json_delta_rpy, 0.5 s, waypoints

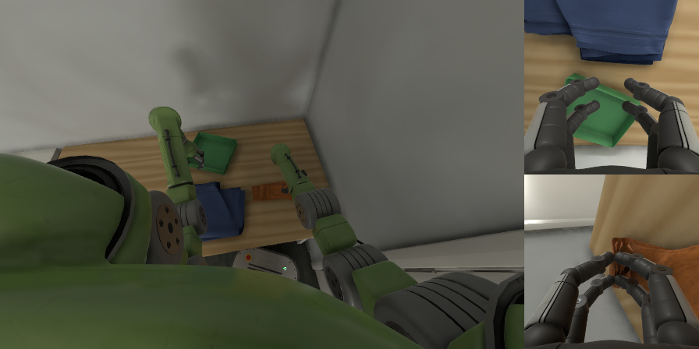R 416 -122 53, -40 -70 -60, 29 52 -80, 0, tips 18 -3 147, 18 12 145, -18 11 147, -18 -3 147. L 403 406 156, 0 0 -100, -41 91 1, 32, tips 18 24 147, 18 -24 146, -18 -24 146, -18 24 146. Base. Camera 97 19 793, 46 12 -88, 26 -97 0

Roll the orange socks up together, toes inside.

{"right": {"position": {"x": 7.8, "y": 13.9, "z": -12.8}, "rotation": {"roll": -2.0, "pitch": 0.8, "yaw": -0.1}, "thumb": {"thumb_x": -0.1, "thumb_y": 28.3, "thumb_z": -18.7}, "index": {"index_x": 0.0, "index_y": -36.9, "index_z": -23.0}, "middle": {"middle_x": 0.0, "middle_y": -38.6, "middle_z": -26.6}, "ring": {"ring_x": 0.0, "ring_y": 37.9, "ring_z": -29.3}}, "left": {"position": {"x": -0.2, "y": -0.2, "z": -0.1}, "index": {"index_x": 0.0, "index_y": -0.9, "index_z": 0.3}, "middle": {"middle_x": 0.0, "middle_y": -0.4, "middle_z": 0.0}, "ring": {"ring_x": 0.0, "ring_y": 0.6, "ring_z": 0.0}}}
